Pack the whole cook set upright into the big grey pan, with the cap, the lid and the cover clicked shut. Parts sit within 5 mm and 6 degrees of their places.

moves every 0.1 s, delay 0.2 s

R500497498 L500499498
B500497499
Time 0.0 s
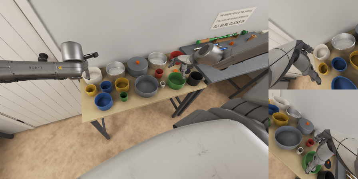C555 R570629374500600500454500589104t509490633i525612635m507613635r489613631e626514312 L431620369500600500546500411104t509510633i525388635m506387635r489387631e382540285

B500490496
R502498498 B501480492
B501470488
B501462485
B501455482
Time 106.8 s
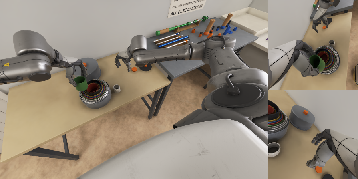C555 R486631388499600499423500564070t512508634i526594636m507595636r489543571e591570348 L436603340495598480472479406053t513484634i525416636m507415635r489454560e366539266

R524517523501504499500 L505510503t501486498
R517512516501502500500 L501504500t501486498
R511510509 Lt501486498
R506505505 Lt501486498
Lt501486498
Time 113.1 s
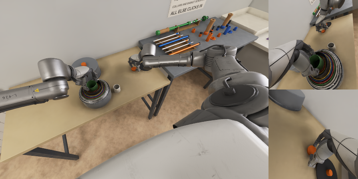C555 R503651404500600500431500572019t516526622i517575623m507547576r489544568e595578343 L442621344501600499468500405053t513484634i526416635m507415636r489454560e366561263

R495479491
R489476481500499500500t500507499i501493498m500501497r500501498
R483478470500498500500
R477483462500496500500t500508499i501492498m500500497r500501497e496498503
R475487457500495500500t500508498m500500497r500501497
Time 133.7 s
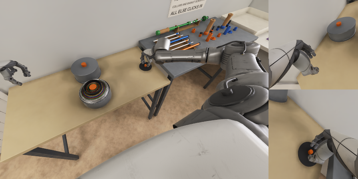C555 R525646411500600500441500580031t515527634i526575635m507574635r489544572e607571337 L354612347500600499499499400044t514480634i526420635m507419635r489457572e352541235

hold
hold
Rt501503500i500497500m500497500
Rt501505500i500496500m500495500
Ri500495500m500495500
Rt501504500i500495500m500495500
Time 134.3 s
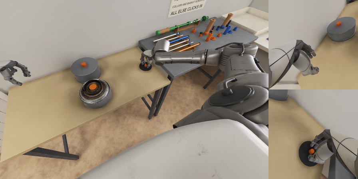C555 R525647411500600500441500580028t515528634i526573635m507573635r489544572e607572337 L354612347500600499499499400044t514480634i526420635m507419635r489457572e352541235

Rt501503500i500495500m500495500
Rt501503500i500495500m500495500
Rt501503500i500495500m500495500
Rt501504500i500495500m500495500
Rt500499500i500495500m500499500
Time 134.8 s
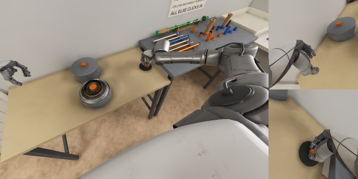C555 R525647411500600500441500580015t516534634i526565635m507565635r489544572e607572337 L354612347500600499499499400044t514480634i526420635m507419635r489457572e352541235

Ri500495500
Rt500505499i499498499m500497498
Rt502515496i499496498m500493497r500500497
Rt502517495m500492497
Rt502517495i499493498m499491497r500500497
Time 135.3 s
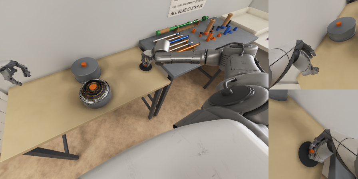C555 R525647411500600500441500580011t516534634i526561635m507563635r489544572e607572337 L354612347500600499499499400044t514480634i526420635m507419635r489457572e352541235

Rt501517495i498493497m499491496r500500497
Rt501516495r500500497
R501497499t501516495i498493497r500500497
R501493499t501516495r500500497
R496487496t501516495r500501497
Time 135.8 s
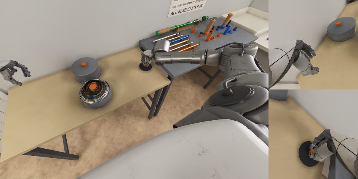C555 R525647411500600500441500580009t516536634i525561635m507562635r489544566e607572337 L354612347500600499499499400044t514480634i526420635m507419635r489457572e352541235

R490483490t501516495r500501497
R482480484500499500500t501516495r500501497
R473478478500496500500t501516495
R468478473500494500500t501519493i498492497m499490495r500501498
R465479470500493500500t502521493i498491497m499489495r500502499
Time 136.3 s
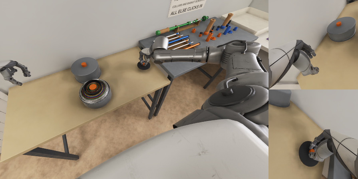C555 R519640407500600501439500580009t516536634i525561635m507562635r489545562e607570338 L354612347500600499499499400044t514480634i526420635m507419635r489457572e352541235

R464480469499491500500t502523491i498490496m499488494
R464481469499490500500t502523491i498489496e484497512
R464481469500490500500t501523491e482498512
R464481469500490500500t501522492e480500512
R463482469499490500500t501522492m500487494e478501513
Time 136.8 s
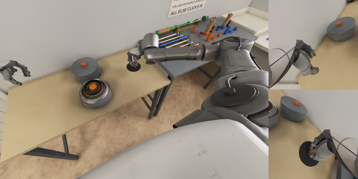C555 R500629391501600501428500569008t516537634i525561635m506562635r489547560e602568342 L354612347500600499499499400044t514480634i526420635m507419635r489457572e352541235

R463483469499489500500t500519493i498491496m500489495e476502513
R463484468500489500500t500516494i499492497m500490495e473502513
R463484468500489501500t500515495i499493497m500491496e471501513
R463485468499489501500t500515495
R463485468499489500500t500516495
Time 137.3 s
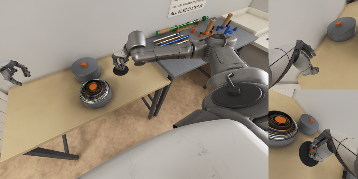C555 R479620374501600501415500553009t516537634i526561635m506562635r489547560e590569349 L354612347500600499499499400044t514480634i526420635m507419635r489457572e352541235

R463487468500490500500t499516495
R463488468500490500500t499516495
R463490468500491500500t499516495
R463494468500492501500t499517494m500490496
R467499471499493501500t499516495i499494498m500491496
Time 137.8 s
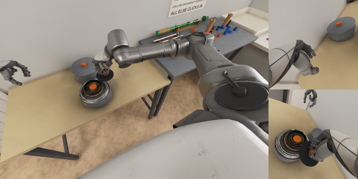C555 R458613357501600501406501535009t516537634i526561635m506562635r489547560e572570355 L354612346500600499499499400044t514480634i526420635m507419635r489457572e352541235

R473504477t499516495
R482508484500499500500t499517494i498493498m500490495
R492510491t499516495
R498508496500500501500t499516495
Rt499516495m500491496
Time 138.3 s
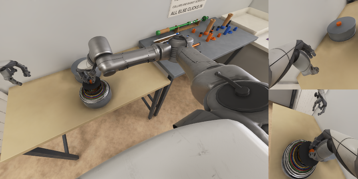C555 R443615344501600500404501528009t516537634i526561635m506562635r489547560e554574356 L354612346500600500499500400044t514480634i526420635m507419635r489457572e352541235

Rt499516495
Rt499516495i499494498
Rt499516495
Rt499516495
Rt498516495
R502499501t498516495
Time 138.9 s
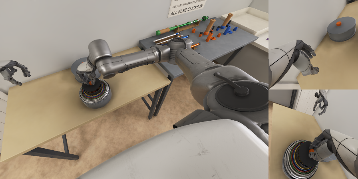C555 R442617344500600500404500528009t516536634i526561635m507562636r489547560e553577356 L354612346500600500499500400044t514480634i526420635m507419635r489457572e352541235

Rt498516495
R502499500t498516495
Rt498516495
Rt498516495
Rt498516495
R502501499t498516495e500497501
R503504498500499500500t498516495
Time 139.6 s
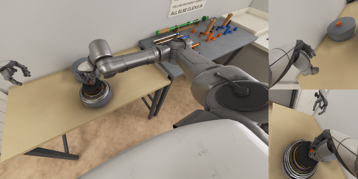C555 R443617344500600500404500528009t516536634i526561635m507562636r489547560e554576356 L354612346500600500499500400044t514480634i526420635m507419635r489457572e352541235

R502506498t498516495
R501507499t498516495
R501507499t498516495
R501507499t498516495
R502508499t498516495
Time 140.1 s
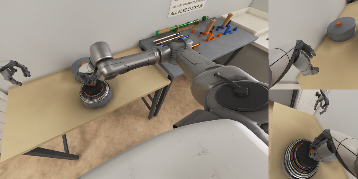C555 R443620344500600500404500527009t516536634i526561635m507562636r489547560e554577356 L354612346500600500499500400044t514480634i526420635m507419635r489457572e352541235

R502512500t498519493i499493497m499490495
R502516500t499521492i498492497m499488494
R502519500t502524491i498490496m499488495
R502519500t502524491
R502518500t502524491
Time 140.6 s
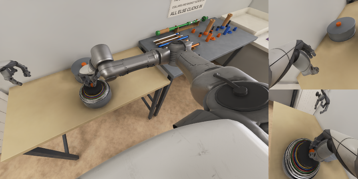C555 R442622345500600501404499527008t516536634i526560635m507562635r489547560e554579356 L354612347500600500499500400044t514480634i526420635m507419635r489457572e352541236

R502510500t502524492
R502502500t502524492
R502498500t502524492
R502495499t502523491
Rt502523491
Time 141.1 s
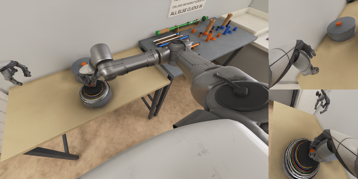C555 R442621345501600500404500527008t516537634i526560635m506562635r489547560e554578356 L354612347501600499499499400044t514480634i526420635m507419635r489457572e352541236

Rt502520493i498492497m500489495
R502497499t502522492i497490496m500488494
Rt502523492
Rt502523492
Rt502523491
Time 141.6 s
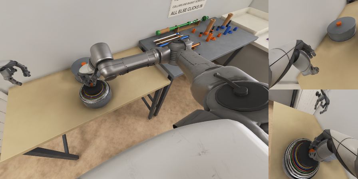C555 R443620344500600500404500527008t516537634i526560635m507562636r489547560e554578355 L354612346500600500499500400044t514480634i526420635m507419635r489457572e352540235

R501499499t502523491 L503499500
R501501499t502523491 L508499504
R501503499t502523491m498487494 L515500510
Rt502520493i498491497m499489495 L523500517500501501500
R502501500t501512496i499495498m499493497 L530501522500502501500
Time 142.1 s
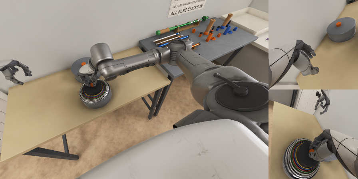C555 R443621344500600500404500527008t516537634i525560635m507562636r489547560e554578355 L356612348501600500499500400044t514480634i526420635m507419635r489457572e352541236

Rt500504499i500498499m501498499 L536502526501502500500
Rt500499500i500500499m501500500 L539502528501503500500e512506533
R501501500i500501500m501501500 L540502529500503500500
Rm500501500 L540502529500503500500
Rt500500499i500501500m500502500 L541503529501504501500
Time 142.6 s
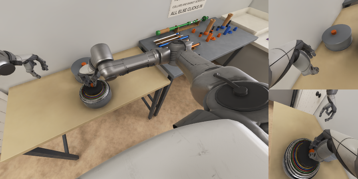C555 R443621344500600500404500527011t516535634i526561635m507563636r489547560e554578355 L374613361500600500495500400044t514480634i526420635m507419635r489457572e357544248

Rt500497500i499503500m500503500 L540503529501504501500
Rt499493500i500509500m500509500r500499503 L540504529500503500500
R501499500t499492500i500511500m500511500r500497506 L540504529501503500500e525507535
R501492500t499492500i500510500m499510500r500497507 L540504529501503500500
R503483500t499494500i500504500r500498507 L540504528501503500500
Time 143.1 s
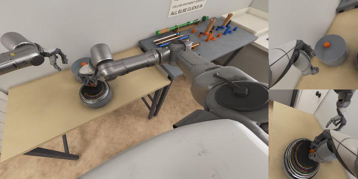C555 R443621344500600500404500527020t515532634i526567635m507569635r489546562e554578355 L395616378500600499489499401044t514480634i526420635m507419635r489457572e367549267

R513481505t500501500i500499500m500499500 L535504525501503500500
R525484512500502500500t501504500m500496500r500500503 L529505520
R536489518500504500500 L522506514
R542492522500505500500r500500501 L515506509
R545495523500506500500e546486494 L507504504
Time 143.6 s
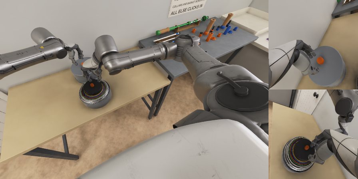C555 R450614348500600500404500529028t515528634i526572635m507573635r489543570e560573356 L414619392500600500484500401044t514480634i526420635m507419635r489457572e381552282

R545497523500507500500e546486491
R544498523500508500500e543485489
R544498523500508500500
R545498524500508499500
R545498524500508499500
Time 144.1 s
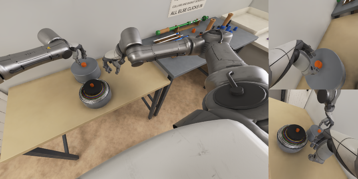C555 R475612361499600500409499541026t515529634i526572635m507572635r489543571e585566351 L416620394500600500484500401044t514480634i526420635m507419635r489457572e384554285

R544499523500507500500
R543499523500507500500
R540499521500506499500
R534499517500504499500
R527499514500503500500
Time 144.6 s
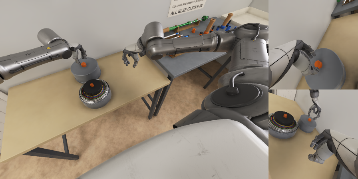C555 R499611375499600500416499554026t515530634i526572635m507572635r489543571e606556341 L416620394500600500484500401044t514480634i526420635m507419635r489457572e384554285

R519499510
R510499504
hold
hold
hold
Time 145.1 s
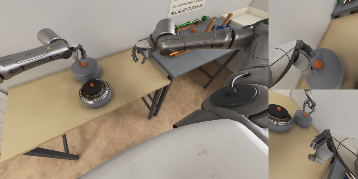C555 R511611380499600500417500556026t515530634i526572635m507572635r489543571e614549335 L416620394500600500484500401044t514480634i526420635m507419635r489457572e384554285

hold
hold
R498499498 L499499497
R498499497
L499499498
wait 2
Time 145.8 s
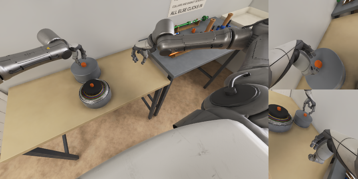C555 R510612380499600500417500556026t515530634i526572635m507572635r489543571e614549335 L416620393500600500484500401044t514480634i526420635m507419635r489457572e384554285

L499509498500501500500
L499519498e506509503
L499519498
L500512499
L500506498
hold
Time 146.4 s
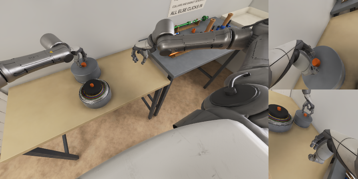C555 R510612380499600500417500556026t515530634i526572635m507572635r489543571e614549335 L416627393500600500483500401044t514480634i526420635m507419635r489457572e385557285

hold
Lt500498500i500502500m500502500
Lt501495500i500505500m500505500
Lt501495500m500505500
Lt501495500i500505500m500505500
Lt501496500i500505500m500505500
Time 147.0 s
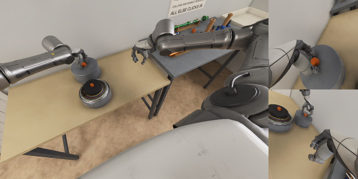C555 R510612380499600500417500556026t515530634i526572635m507572635r489543571e614549335 L416628393500600500483500401040t514478634i526422635m507421635r489457572e385558285

Lt501496500i500505500m500505500
Lt501496500i500505500m500505500
Lt501496500i500505500m500505500
Lt500495499i499503499m500503499r500500499
Lt501484496i499507498m500506497r500500497
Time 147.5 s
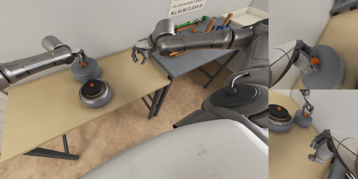C555 R510612380499600500417500556026t515530634i526572635m507572635r489543571e614549335 L416628393500600500483500401027t515472635i526430636m507429636r489457572e385558285

Lt503474491i498511496m499510495
Lt503473491i498512496m499512495r500500497
Lt503473491i498514496m499513495r500500497
Lt502473491r500500497
L499498498t502473491r500500497
L499494498t502473491r500499497
L500489498t502473491r500499497
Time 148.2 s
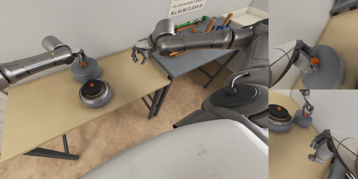C555 R510612380499600500417500556026t515530634i526572635m507572635r489543571e614549335 L416628393500600500483500401023t515470634i526431635m506430635r489457566e385558285

L501480498t502473491r500499497
L501471496t502473491
L504461492t502473491r500499498
L507456487t502473491
L510456479500502500500t502473491r500498499e488472493
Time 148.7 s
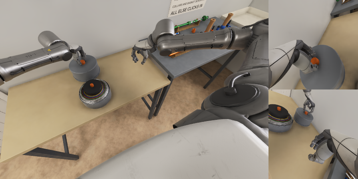C555 R510612380499600500417500556026t515530634i526572635m507572635r489543571e614549335 L416621393500600500483500401023t515470634i526431636m506430635r489455562e383554284

L513457473t502473491
L516461468499503500500t502473491
L518466464499504500500t502473491i497514495
L520471461499505500500t502473491
L522477458499505500500t502473491e488484484
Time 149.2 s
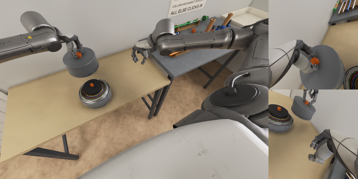C555 R510611380499600500417500556026t515530634i526572635m507572635r489543571e614549335 L422598381499600501481501402023t515470634i526431636m506430635r489453560e375540277

L523481456499505499500t502473490e488486483
L523486455499505499500t501473490e489490484
L523493454499505500500t501473490e490494485
L523502455499505500500t501474491
L517517466t501474491
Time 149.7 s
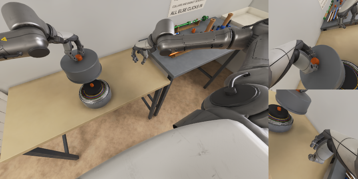C555 R510612380499600500417500556026t515530634i526572635m507572635r489543571e614549335 L434587359499600501472501404023t515470634i525430635m506430635r489453560e367532267

L511531478t501474491
L505536489499501499500t501473491
L501531496t501473491
L500523497t501474491
R500499498 L500514497t501474491
